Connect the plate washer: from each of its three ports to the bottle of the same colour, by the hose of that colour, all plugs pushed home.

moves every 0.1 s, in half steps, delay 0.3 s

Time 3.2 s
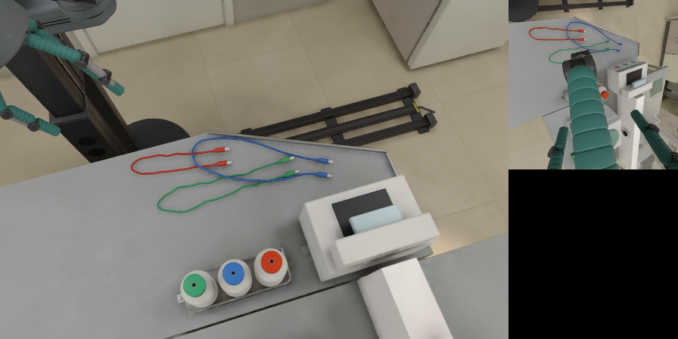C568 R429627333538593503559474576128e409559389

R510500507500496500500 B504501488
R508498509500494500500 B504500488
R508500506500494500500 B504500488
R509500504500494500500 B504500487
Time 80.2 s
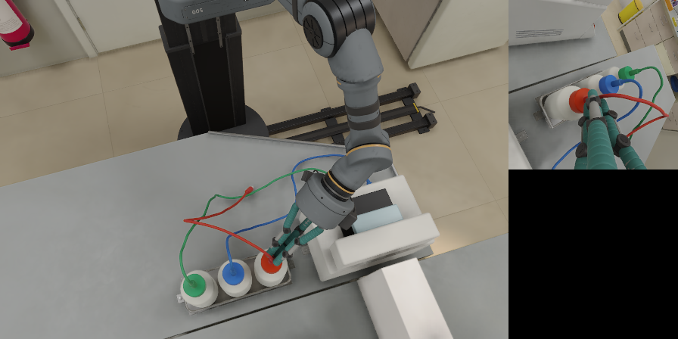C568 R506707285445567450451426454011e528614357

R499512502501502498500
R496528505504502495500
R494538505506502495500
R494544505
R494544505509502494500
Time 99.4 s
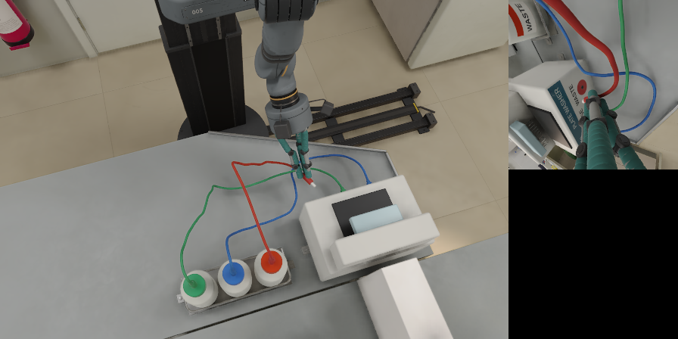C568 R527726340526580446440557556010e509610367

R517526485503526490500
R512518481502516494500
R508510483
R504504485
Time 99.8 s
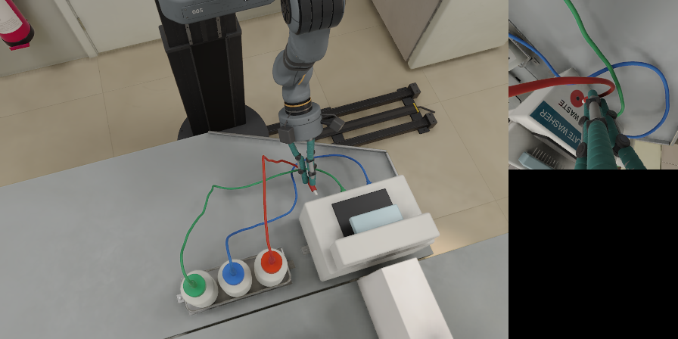C568 R532736339519579442470561574010e520620372

hold
hold
R500498500
hold
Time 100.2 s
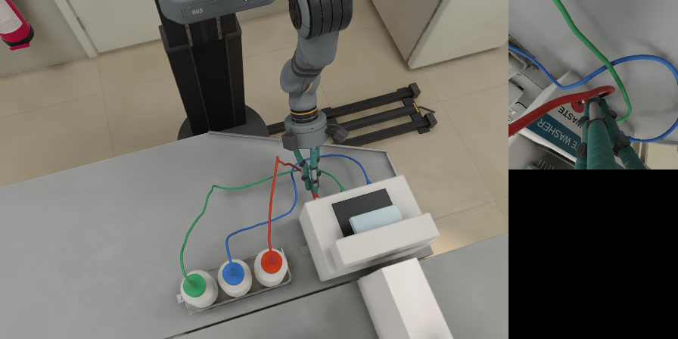C568 R533739335517580442477561576010e523622372

Re487500543
hold
hold
hold
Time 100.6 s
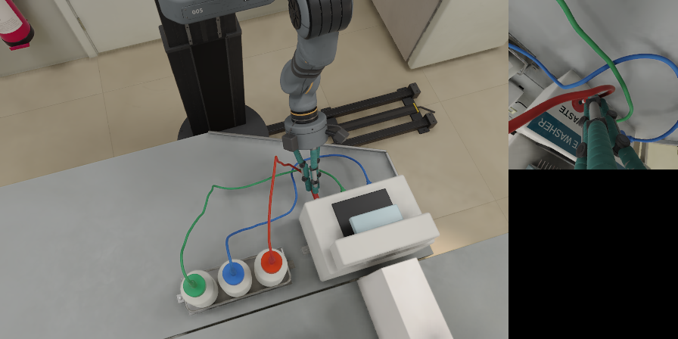C568 R533739335517579442477561576010e523621372

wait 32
R501500498498502499500
R504500495498504499500
R506500492497504500500
R507502490497504500500
R504502491
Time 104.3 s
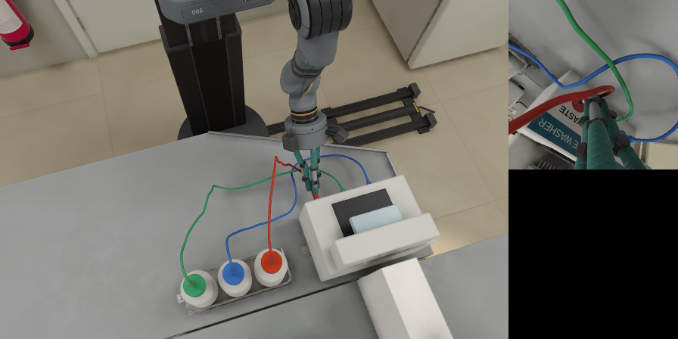C568 R534739335517579441478561576010e523622372

R503500490
R501498488
R503500487
R504500485
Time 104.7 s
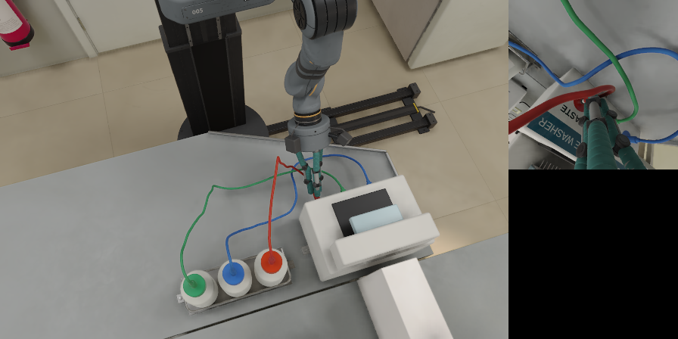C568 R535739333516578440479562576010e525622373

R501500498
hold
R500502500
hold
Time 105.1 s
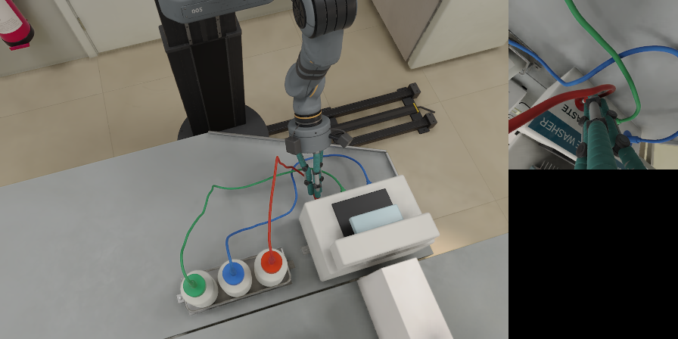C568 R535739332515579440479562576010e525622372

hold
hold
hold
hold
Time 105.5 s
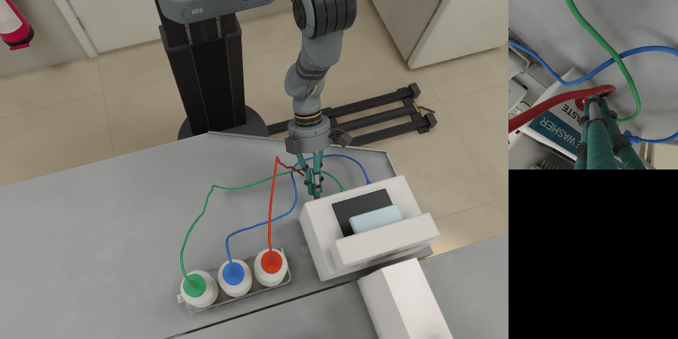C568 R535739332516578440479562575010e525622372

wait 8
R501500496
R502500491
R503500487
R505500484
R505500484
hold
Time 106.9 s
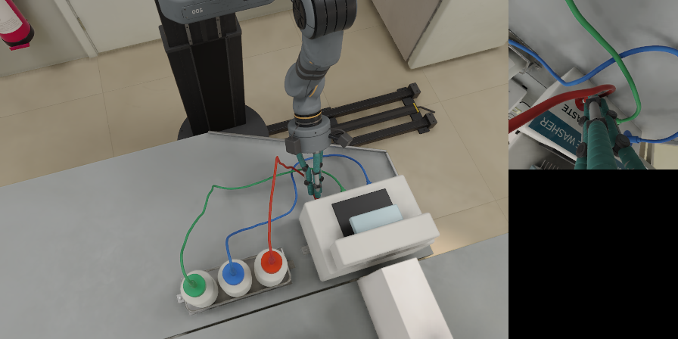C568 R535739332516579440479562576010e525622372

hold
hold
hold
hold
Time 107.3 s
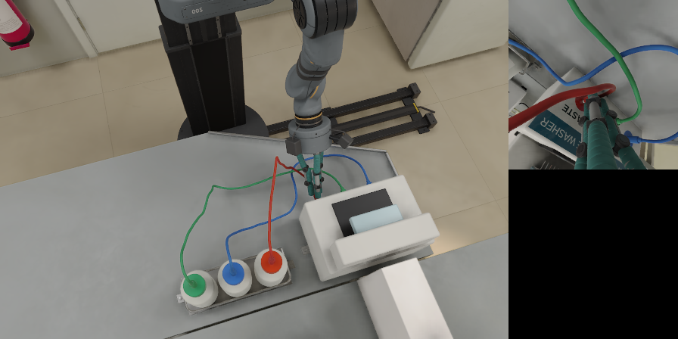C568 R535739332515579441479561576010e525622372

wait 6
R504498485
R505496481496500499500
R507494475494500498500
R507494470
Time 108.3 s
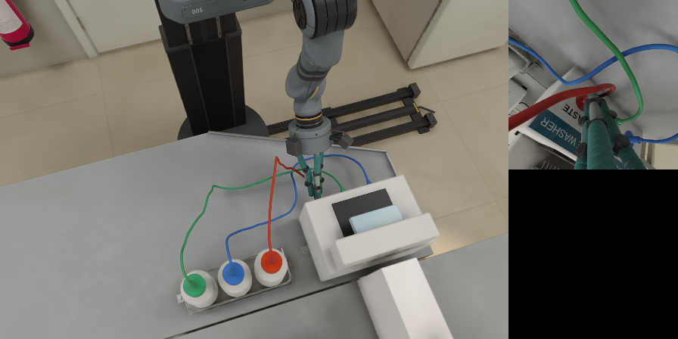C568 R535739331515579441479561576010e525622372

R507494470
hold
R506496482494500498500
R502498491496500499500
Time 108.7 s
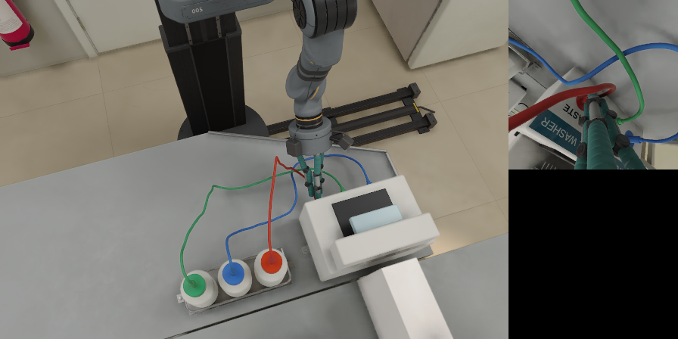C568 R535739331515579441479561577010e525621371

R502498494
hold
hold
hold
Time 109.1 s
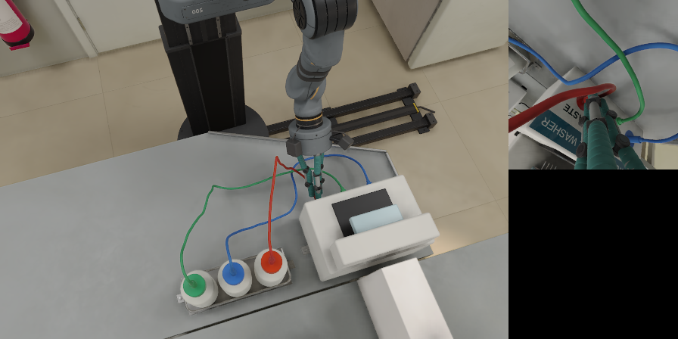C568 R535739331516579441479561576010e525621371

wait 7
R502498494500500500510
R500498497500500500508
R500500500500500500500
hold
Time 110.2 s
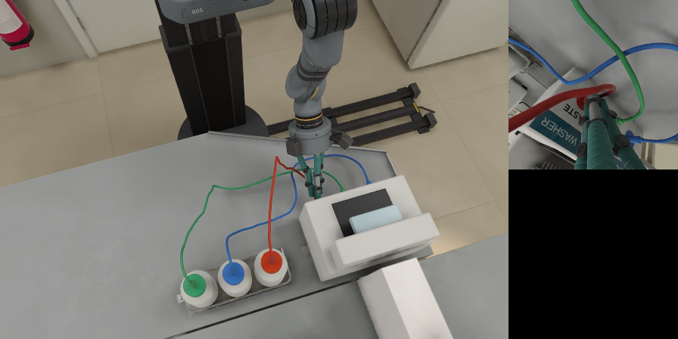C568 R535739331515579440479562576010e525622372

hold
R499502502492498497500
R499504502486496495500
R499504502490498497500
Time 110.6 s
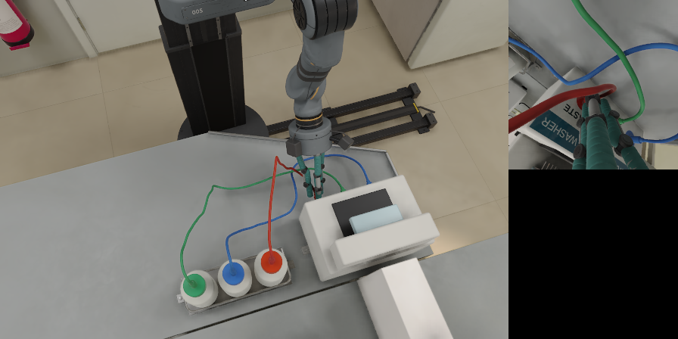C568 R535739331515579441479561576018e525621372

R500500500
hold
hold
R500500500500500500482
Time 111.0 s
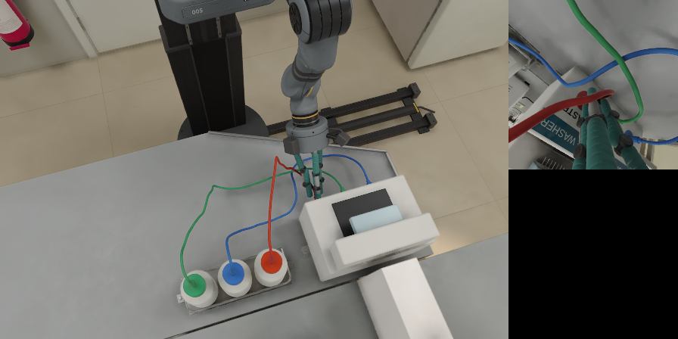C568 R535739331518575436479566572018e524625372

hold
hold
hold
hold
